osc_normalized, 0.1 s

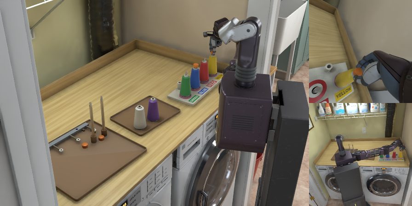R 186 -802 150, 0 0 -100, 24 -97 0, 19, tips 13 23 104, 20 55 105, 5 55 105, -9 34 55, -18 33 50. Base. Camera 107 1213 1054, 16 -84 -52, -98 -19 0

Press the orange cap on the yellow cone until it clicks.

[0.000, 0.001, 0.005, 0.000, 0.000, 0.000, 0.59, 0.000, 0.000, 0.000, 0.000, 0.000, 0.000, 0.000, 0.000, 0.000, 0.000, 0.000, 0.000, 0.000, 0.000, 0.000, 0.000, 0.000, 0.000]
